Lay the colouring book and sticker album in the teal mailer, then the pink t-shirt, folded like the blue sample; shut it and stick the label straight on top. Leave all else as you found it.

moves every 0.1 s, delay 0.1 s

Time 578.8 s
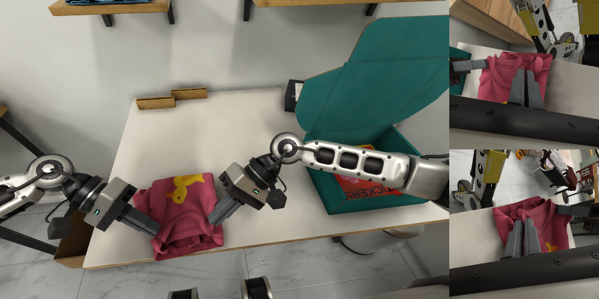C551 R495608285433558454435424499005e600571286 L466609280577557471437577486002e382566238 E492550

R501506492504497501500 L501507492504503501500
R500504495503498500500 L501504495502502500500
hold
hold
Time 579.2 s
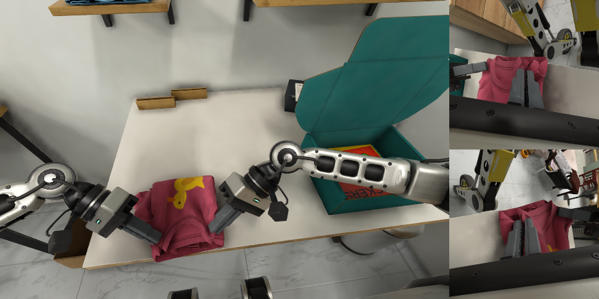C551 R495610282434560454436424492005e600572285 L467611277575559471436577492002e382566237 E492550

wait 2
R501496501498501500500 L500496501499499500500
R501493501497502499500 L500492501498497501500
R501490501496503499500 L500488501496496501500
R500487502495504498500 L500486502495496500500
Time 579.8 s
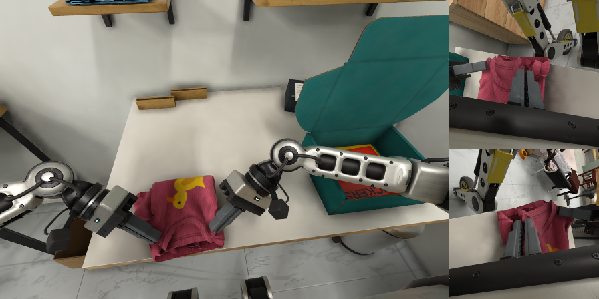C551 R496609282434559454435424495005e600571285 L467609277575559472436576490002e381565237 E492550

R501485503495505498500 L501484503494495500500
R501485503494506498500 L501483503494494501500
R501486503493506498500 L501484503494494501500
R501486504494505498500 L501484503493495500500
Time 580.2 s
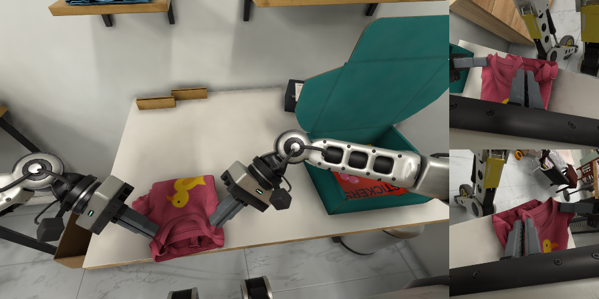C551 R496603283432557454433426506005e602569286 L467602278577558473437574478002e380563237 E492550

R502487504494505498500 L502485504493495501500
R503488504494506497500 L502486504494494502500
R503489505495506497500 L502487504494494501500
R503489505495506497500 L503487505494494501500
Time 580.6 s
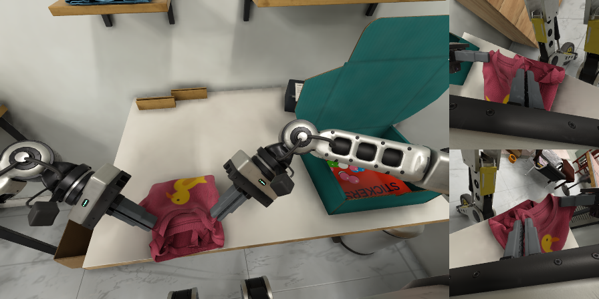C551 R497597285430556455431430519005e603566286 L468596280578556474438570465002e380561238 E492550

R503489505494506497500 L504487506494494502500
R504490506494505497500 L504487506494494502500
R504491506495505497500 L504488506494494501500
R504491507495506497500 L504489506493494501500
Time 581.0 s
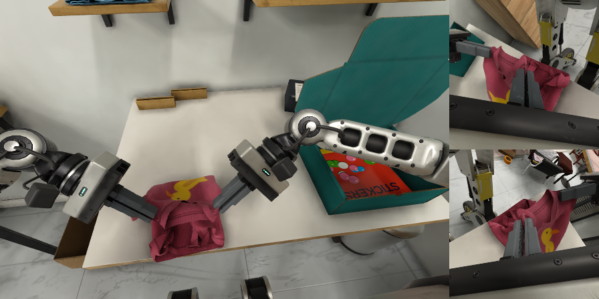C551 R498592287429555456430435531005e605564286 L469590282579556476440565453002e380560240 E492550

R504492506495506497500 L504490506494494502500
R504494506495505497500 L504492506495495502500
R503495505496504498500 L504494505496496501500
R502496504497503499500 L502496504497497501500
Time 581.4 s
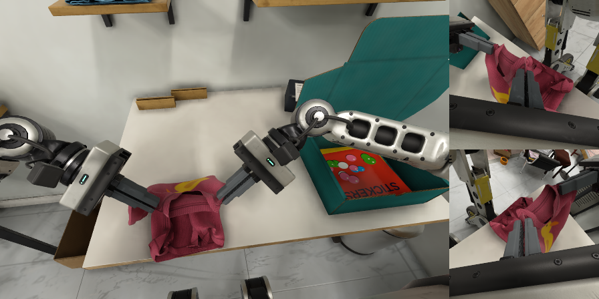C551 R500589290428556458431441542005e606561286 L471585285580556478443559443002e380560243 E492550

L501498502
hold
hold
R500500500500500499500
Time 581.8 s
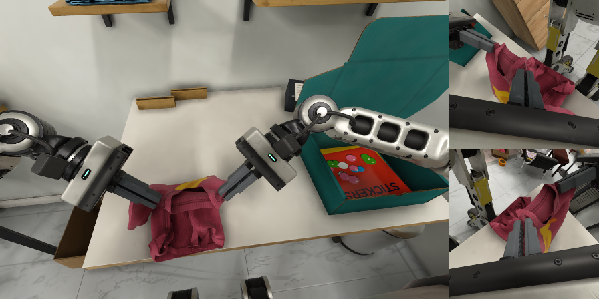C551 R501587291427555459431443545005e607561286 L472584286580556478444557440002e381560244 E492550

hold
hold
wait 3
R499502499501499501500 L498502499501501500500
R497504497502497501500 L496504497502502499500
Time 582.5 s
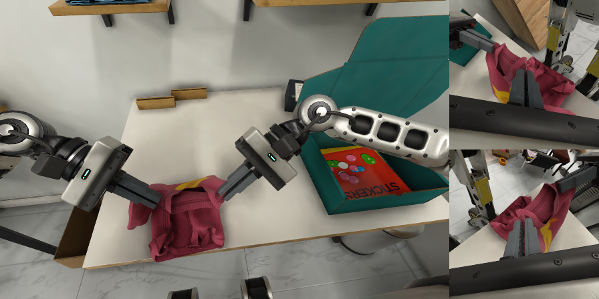C551 R501587291428556459431444545005e607561286 L472584286580556478444557440002e381560244 E492550

R495506495503496502500 L494507495503503499500
R493507494505495503500 L493509494504505499500
R493509493505495503500 L493511493505506499500
R494510493505495502500 L494512493506506498500
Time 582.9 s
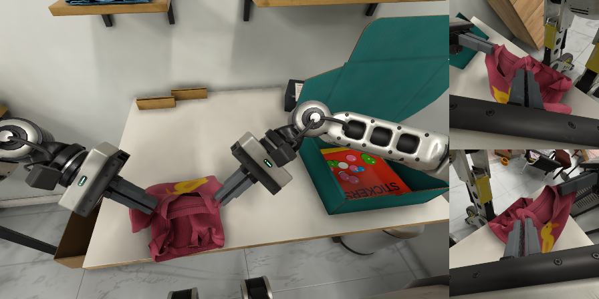C551 R498590289429555457430439538005e605563287 L469587284580556477442561446002e380560241 E492550

R495510493506494502500 L495512493506506498500e497497494
R496510494506494503500 L495512494506506499500
R497510494506494503500 L497512495506506499500
R498511495506494503500 L498513494506506499500
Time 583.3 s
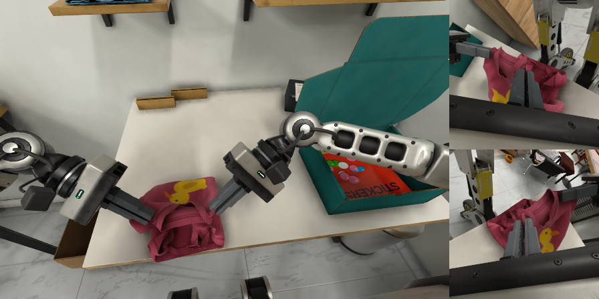C551 R496595286430556456430433525005e602566287 L467593281579556474439567459002e379560238 E492550

R499511495506494503500 L499513495506506499500
R500511496506495502500 L499512496506506499500
R500511496505495502500 L499512496507506499500
R499512496506494503500 L500514496507505499500
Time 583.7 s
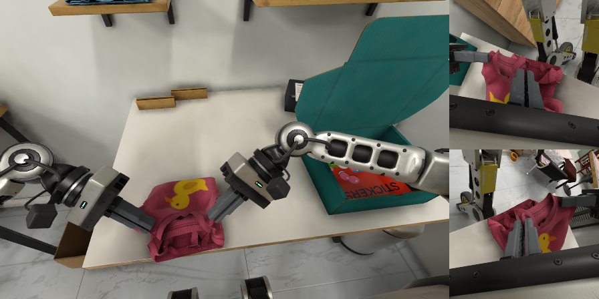C551 R495599284432558455431429514005e602568286 L466598279578557473437571469002e379561237 E492550

R500513496506494503500 L500514496506505498500
R500513497506494502500 L500515497506506499500
R501514498506495502500 L500516497506506499500
R501514498505496502500 L500515498506505499500
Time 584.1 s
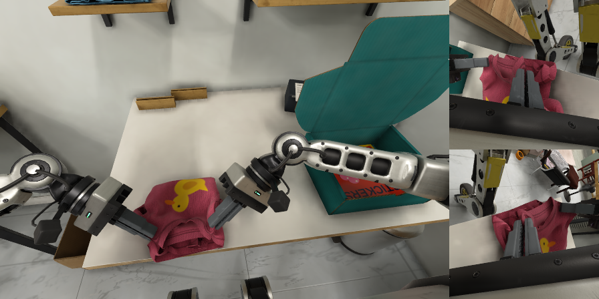C551 R495605282434559454433425501005e600570286 L466604277576558472436575482002e380563237 E492550

R501512498504497502500 L501512499505503500500
R501509499503497501500 L501509499503502500500
R501505500 L500505499502502500500
R500502500 L500502500
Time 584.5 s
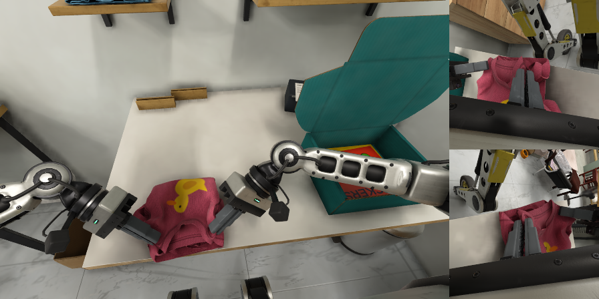C551 R496610282434560454436424492005e600572284 L466610277575559472436576491002e381565236 E492550

hold
hold
L500500500500500500510
L500500500500500500507
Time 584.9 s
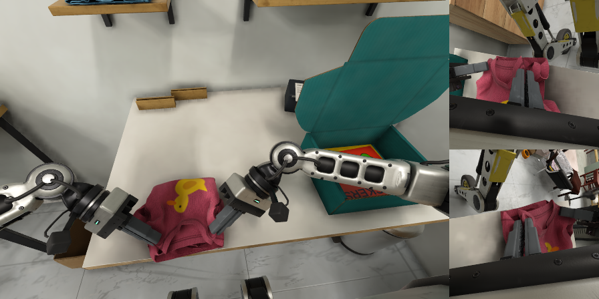C551 R496611282435560454436424492005e600572284 L467610277575560471436576492002e381565236 E492550

L500500500500500500505
hold
L499499501
L496496502
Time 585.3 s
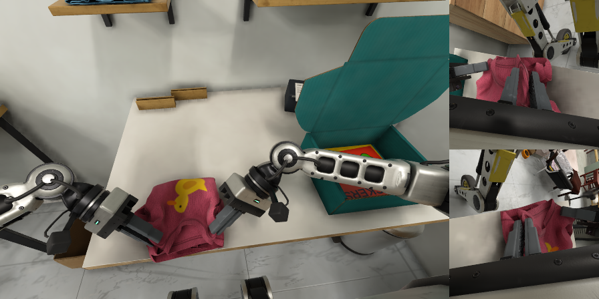C551 R496611282435560454436424492005e600572284 L467610277575560471436576492017e381565236 E492550

L492494503
L488491504
L486489505500499500503
L488491504498497499500
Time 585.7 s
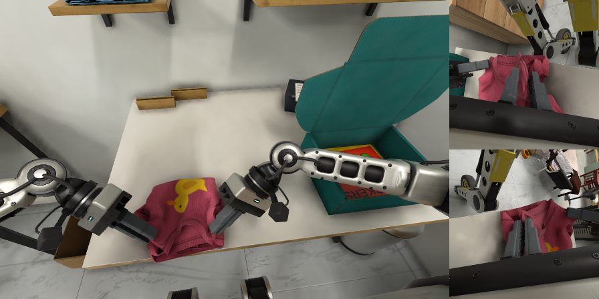C551 R496611282435560454436424492005e600572284 L462607278575560472436576492019e380562235 E492550

L492494501497496499500
L492494500496494500500
L491493500494491500504
L488492501493489499500
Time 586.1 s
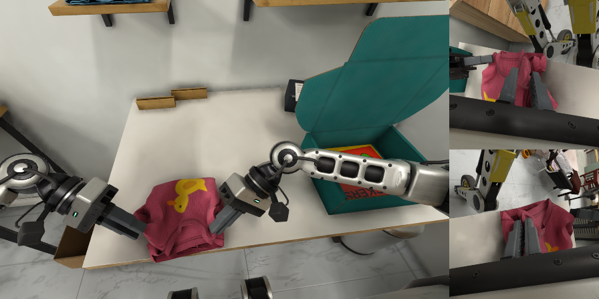C551 R496611282435560454436424492005e600572284 L459604279577558474437576485020e378560233 E492550

L487491501493488499500
L487491502492487499500
L487492502491487499504
L487494502491487499500
